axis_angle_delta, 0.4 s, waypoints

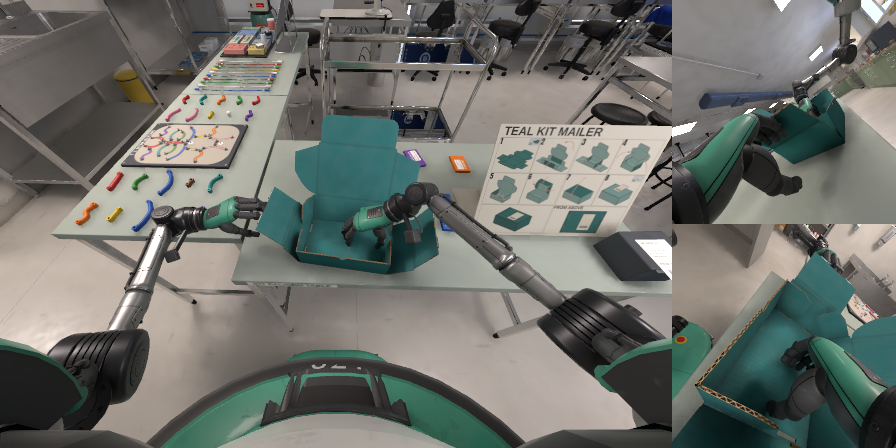R 433 -78 797, -6 2 -100, 16 99 1, 63, tips 15 7 124, 21 85 126, 4 84 124, -12 86 122, -27 88 109. L 455 201 849, 12 -76 -64, -10 64 -77, 65, tips 15 -7 124, 21 -87 125, 4 -86 125, -13 -88 121, -28 -89 109. Base. Head 0 50. Camera 104 0 1344, 59 0 -81, 0 -100 0

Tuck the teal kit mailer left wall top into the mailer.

right position: -0.1 -0.2 -1.0; rotation: -0.75 0.66 0.01 0.8; thumb: 0.1 0.4 0.0; index: 0.0 0.0 0.0; middle: -0.1 0.5 0.3; ring: 0.0 0.0 0.0; little: 0.0 0.0 0.1
left position: -0.4 -4.6 0.8; rotation: 0.03 0.01 -1.00 3.9; gripper: 6.5; thumb: 0.0 0.0 0.0; index: 0.0 0.0 0.0; middle: 0.1 -0.1 0.0; ring: 0.0 0.0 0.0; little: 0.0 0.0 0.0
base: 0.0 0.0 0.0
